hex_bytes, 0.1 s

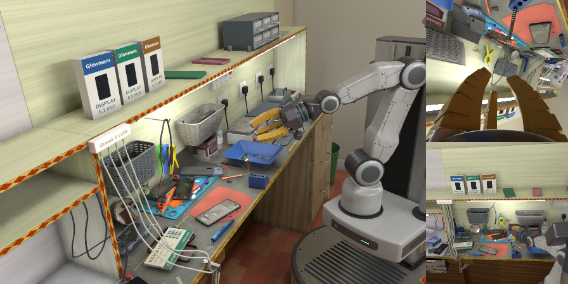R 103 480 1150, -94 34 -5, 22 48 -85, 37. Camera 682, -3 40 92, 100 8 0

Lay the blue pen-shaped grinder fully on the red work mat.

7E684B83D7B681D7E2A69
